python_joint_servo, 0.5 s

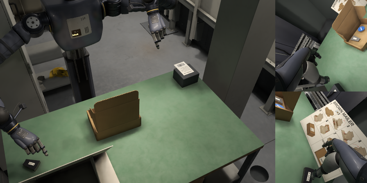R joints 46 68 -53 81 99 -43 -39, 587 -421 119, 15 3 -99, 80 58 14, 68, tips 15 -9 124, 15 103 124, 6 44 75, -10 40 66, -21 39 60. L joints 84 70 -50 127 80 -93 27, 449 286 382, 8 20 -98, -93 37 0, 45, tips 15 -5 125, 15 -88 125, 6 -43 74, -10 -40 66, -21 -39 60. Torso joints 805. Base. Camera 1371 -330 1150, -61 34 -71, 49 87 0
right.servo_j([0.801, 1.195, -0.918, 1.422, 1.736, -0.754, -0.688])
right.gripper.move(0.068)
right.move_thumb(0.015, -0.009, 0.124)
right.move_index(0.015, 0.103, 0.124)
right.move_middle(0.006, 0.044, 0.075)
right.move_ring(-0.010, 0.040, 0.066)
right.move_little(-0.021, 0.039, 0.060)
left.servo_j([1.469, 1.222, -0.879, 2.221, 1.390, -1.626, 0.476])
left.gripper.move(0.045)
left.move_thumb(0.015, -0.005, 0.125)
left.move_index(0.015, -0.088, 0.125)
left.move_middle(0.006, -0.043, 0.074)
left.move_ring(-0.010, -0.040, 0.066)
left.move_little(-0.021, -0.039, 0.060)
torso.move(0.805)
base.move(0.000, 0.000, 0.000)

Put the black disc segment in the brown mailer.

right.servo_j([0.813, 1.123, -0.905, 1.181, 1.799, -0.949, -1.051])
left.servo_j([1.468, 1.225, -0.878, 2.222, 1.391, -1.625, 0.475])
